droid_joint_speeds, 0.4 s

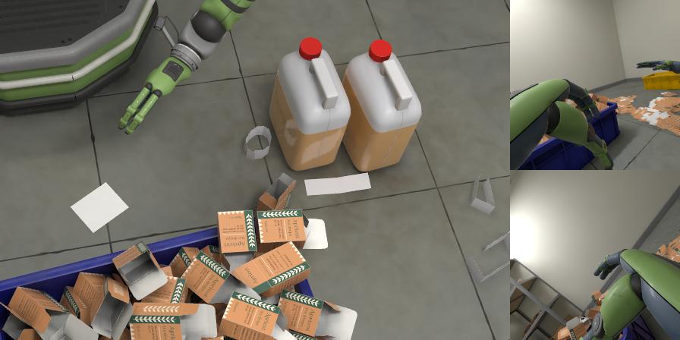R joints 41 82 4 92 -64 -87 69, 644 -251 377, 52 85 9, 83 -53 20, 118, tips 15 -28 141, 23 110 144, 6 110 144. L joints 53 74 16 112 -82 -46 -3, 518 177 294, 28 -60 -75, -75 35 -56, 66, tips 15 0 145, 23 -81 144, 6 -81 144. Torso joints 117. Camera 1466 59 1765, -46 20 -86, 23 97 10

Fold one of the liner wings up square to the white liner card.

[0.00, 0.00, 0.00, 0.00, 0.00, 0.00, 0.00, 0.00, 0.000, 0.000, 0.000, 0.000, 0.000, 0.000, 0.000, 0.000, 0.000, -0.43, 0.01, -0.03, -0.09, 0.43, 0.46, -0.48, 0.44, 0.000, 0.000, 0.000, 0.000, 0.000, 0.000, 0.000, 0.000, 0.000, 0.001]
